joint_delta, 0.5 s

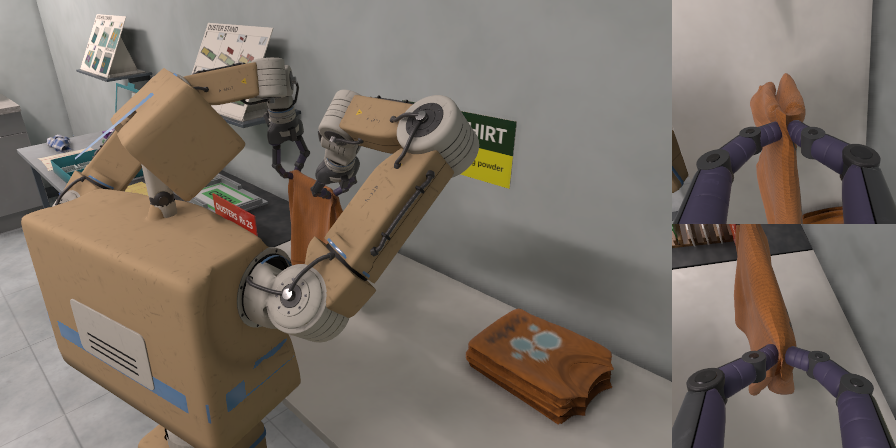R joints 138 24 -103 113 -50 9 -136, 434 -36 1132, 47 48 -74, 80 -58 14, 1, tips 0 -11 145, 0 7 143. L joints 143 -13 -140 55 -69 63 -49, 487 122 1134, 19 6 -98, 94 -31 16, 0, tips 0 10 144, 0 -7 144. Torso joints 452. Base. Camera -428 -670 1579, 72 53 -44, 57 -82 -5

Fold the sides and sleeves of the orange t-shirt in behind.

R509554486494477590433499t500524486i500469480 L506553642588474430666499t500476487i500533478 B500500500
